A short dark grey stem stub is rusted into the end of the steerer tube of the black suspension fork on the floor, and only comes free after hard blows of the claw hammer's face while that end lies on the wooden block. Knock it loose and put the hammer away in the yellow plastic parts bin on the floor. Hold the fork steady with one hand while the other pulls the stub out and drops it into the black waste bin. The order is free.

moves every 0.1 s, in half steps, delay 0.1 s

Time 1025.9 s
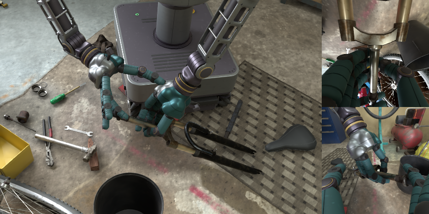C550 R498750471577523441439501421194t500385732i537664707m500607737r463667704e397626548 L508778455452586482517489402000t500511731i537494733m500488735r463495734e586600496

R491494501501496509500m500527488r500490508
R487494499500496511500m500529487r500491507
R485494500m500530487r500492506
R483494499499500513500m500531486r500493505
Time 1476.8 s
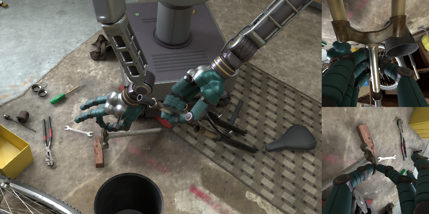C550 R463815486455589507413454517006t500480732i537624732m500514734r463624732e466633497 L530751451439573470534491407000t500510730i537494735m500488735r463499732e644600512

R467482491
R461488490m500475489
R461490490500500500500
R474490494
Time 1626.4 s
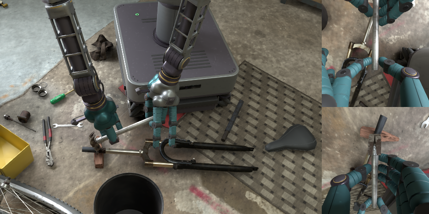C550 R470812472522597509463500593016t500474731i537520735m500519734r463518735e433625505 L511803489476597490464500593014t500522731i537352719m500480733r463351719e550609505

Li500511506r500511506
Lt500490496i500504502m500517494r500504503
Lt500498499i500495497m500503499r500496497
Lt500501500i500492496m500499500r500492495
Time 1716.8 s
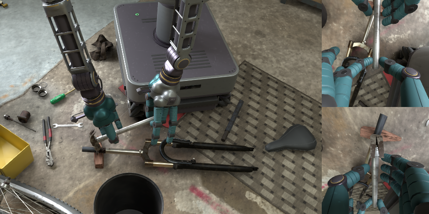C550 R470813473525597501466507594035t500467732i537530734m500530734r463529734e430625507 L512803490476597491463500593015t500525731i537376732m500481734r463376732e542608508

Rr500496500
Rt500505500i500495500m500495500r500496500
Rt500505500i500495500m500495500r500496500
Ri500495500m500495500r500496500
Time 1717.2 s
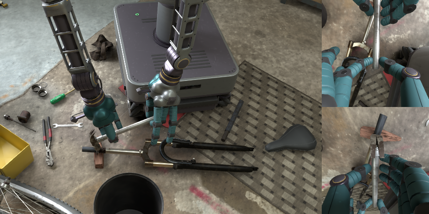C550 R470813473525597501466507594023t500473732i537524735m500524734r463524734e429625507 L512803490476597491463500593015t500525731i537376732m500481734r463376732e542608508

Rt500505500i500495500m500495500r500496500
Rt500499500i500500499m500495500r500496500
Ri500501500m500501500r500496500
Rt500505498i500497499m500498499r500499499
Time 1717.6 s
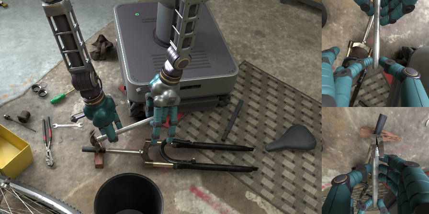C550 R470813473525597501466507594017t500474732i537521734m500520735r463521735e429625507 L512803490476597491463500593015t500525731i537376732m500481734r463376732e542608508

Rt500513495i500493498m500495497r500497498
Rt500520493i500489497m500490497r500493497
Rt500520492m500490496r500491497
Rt500518493
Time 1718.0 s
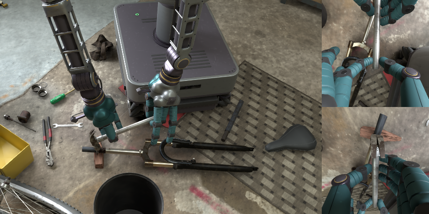C550 R470814473525597501466507594015t500477731i537520734m500520734r463520734e430625507 L512803490476597491463500593015t500525731i537376732m500481734r463376732e542608508

Ri500489496m500490496
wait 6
Lt500492497m500514494
Lt500499500m500501500
Lt500501500m500499500
Lt500502500m500499500
L502496501m500499499
Lt500503499m500498499
Lm500497500
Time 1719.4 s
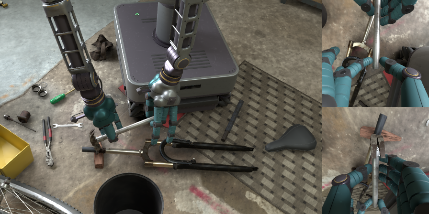C550 R470814473525597501466507594014t500477731i537520734m500520734r463520734e430625507 L512803490476597491463500593021t500528731i537376732m500479734r463376732e542608508

Lm500498500
Lt500501500i500485493m500496500r500485493
Lt500500501i500473485m500496500r500473485
R501494498504498502500 Li500474485r500474485
R502494494511494505500 L501500503i500477484r500477484e516508498
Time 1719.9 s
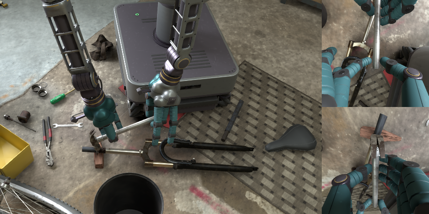C550 R470814473525597501466507594014t500477731i537520734m500520734r463520734e430625507 L512803490476597491463500593027t500530731i537363726m500475734r463363726e542608508

R504494491519492508500 Li500485488r500485488e521510496
R505494489521490511500 L502500501i500489491r500489491
R503494493516492509500 Li500494495r500494495
R502494496
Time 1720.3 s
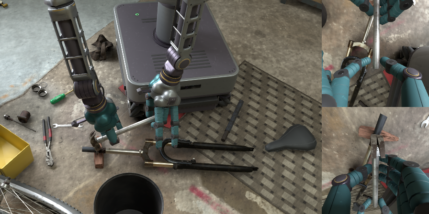C550 R471814472521597513462496592014t500477731i537520734m500520734r463520734e437627504 L513803490476597491463500593028t500530731i537340709m500473734r463340709e544608508

R499496502501498503500 L499496502r500498499
Li500499500
Lt500496500m500504500
hold
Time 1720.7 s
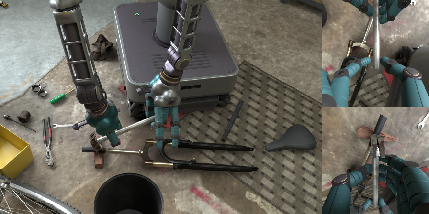C550 R471814472519597517460492591014t500477731i537520734m500520734r463520734e441628502 L513803490476597491463500593029t500530731i537336707m500473734r463335706e544608508

Lt500501500
R500494500 Lm500504500
Lm500504500
Lt500501500
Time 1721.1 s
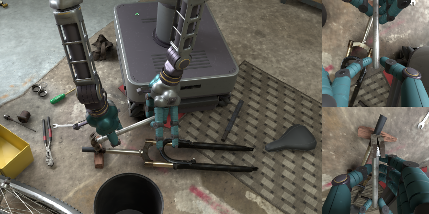C550 R471814472519597517460492591014t500477731i537520734m500520734r463520734e441628502 L513803490476597491463500593024t500529732i537336707m500477734r463336707e544608508

Lm500504500
Lm500504500
hold
Lt500497499i500501501m500504498
Lt500489497i500507506m500514494r500505504
Lt500482494i500510508m500524489r500510508
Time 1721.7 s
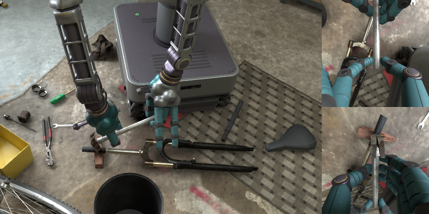C550 R471814472519597517460492591014t500477731i537520734m500520734r463520734e441628502 L512803490476597491463500593019t500530732i537336707m500482734r463336707e544608508

Lt500481493i500510508m500526488r500510508
Lt500482493i500510508m500527488r500510508
Li500510507r500510507
Li500511507r500510507
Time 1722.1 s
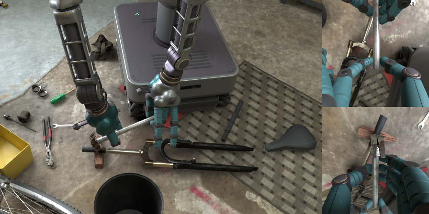C550 R471814472519597517460492591014t500477731i537520734m500520734r463520734e441628502 L512803490476597491463500593016t500527731i537348717m500483733r463348717e544608508

Li500511507r500511507
Li500511507r500511507
R500488500498500504500 Li500511506r500511506
R500480500496500509500 Li500511506r500511506
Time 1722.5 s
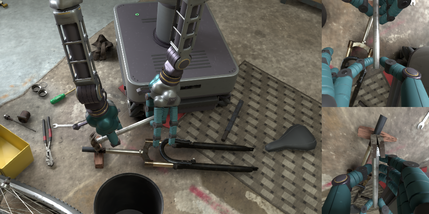C550 R471814472519597517460492591014t500477731i537520734m500520734r463520734e441628502 L512803490476597491463500593016t500527731i537362726m500483733r463361725e544608508

R498466499493498517500 Li500508504r500510505
R497454503493498523500 L499496502i500508504r500509504
R497446503492498525500 L498496504
R500450504494500526500i500488496m500490497e622430424 Le504504500
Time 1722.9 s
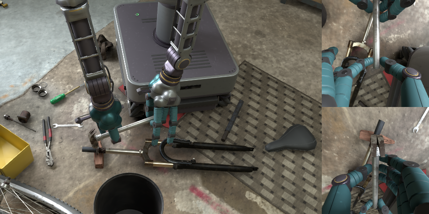C550 R470808472508599511461493592014t500477731i537520735m500520734r463520734e447617492 L512803490476597491463500593016t500527731i537373731m500483733r463373731e544608508

R500454504495498524500
R500458504497498523500 L499498502
R501460503497498523500
R501468503499498519500
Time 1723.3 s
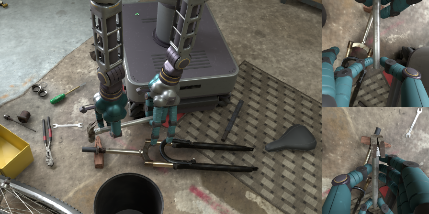C550 R470801472494600505463493592014t500477731i537520735m500520735r463520734e474604479 L512803490476597491463500593015t500527731i537375732m500483733r463375732e544608508

R501476503498498514500 L503498503
hold
L503498503
R497492501
